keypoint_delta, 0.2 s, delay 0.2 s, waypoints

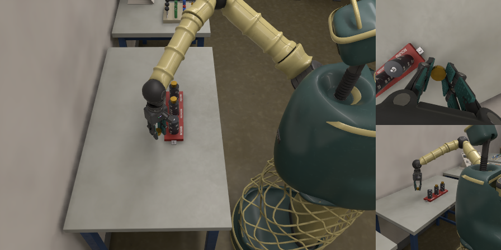R -121 1008 799, -1 100 -1, -79 -1 -61, 29. Base. Camera 1153, 0 77 64, 100 -1 0

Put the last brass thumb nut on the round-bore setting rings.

R545468580465500490537501510 B500500500
